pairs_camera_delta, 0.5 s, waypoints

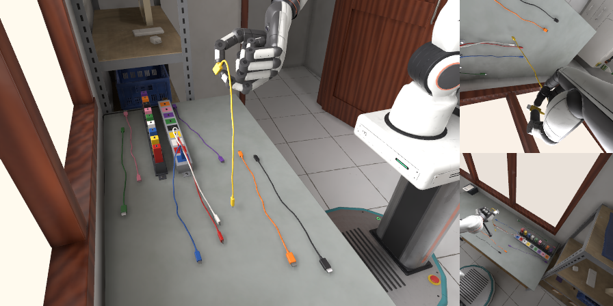R -27 -181 668, -93 33 -14, 35 93 -10, 1, tips 25 50 155, 26 80 158, 9 64 89, -15 61 79, -31 60 72. Base. Camera 651, 0 -80 -61

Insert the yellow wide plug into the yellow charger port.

position x=-56 y=+49 z=+182 rotation rx=-4.3 ry=-0.6 rz=-4.2 grip=-1 thumb thumb_x=+2 thumb_y=+15 thumb_z=-8 index index_x=+2 index_y=-14 index_z=-8 middle middle_x=+0 middle_y=-1 middle_z=+0 ring ring_x=+0 ring_y=+0 ring_z=+0 little little_x=+1 little_y=+0 little_z=+0 | base forward=+0 left=+0 turn_left=+0.0
